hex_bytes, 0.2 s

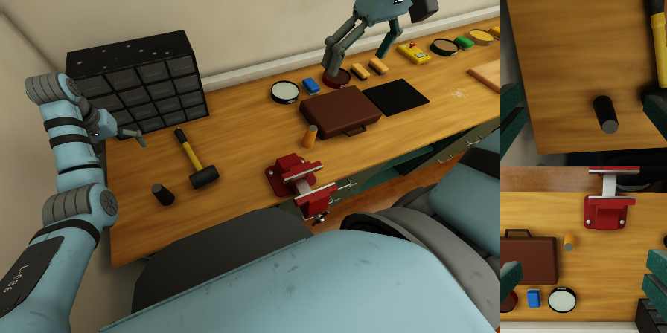R 225 262 408, 0 100 0, -93 0 -37, 120. L -381 491 339, -2 100 9, 95 -1 32, 120. Camera 691, 0 87 50, 100 0 0

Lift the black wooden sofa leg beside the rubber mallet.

7FC7FE80380080080000070887386D7D19678EE000
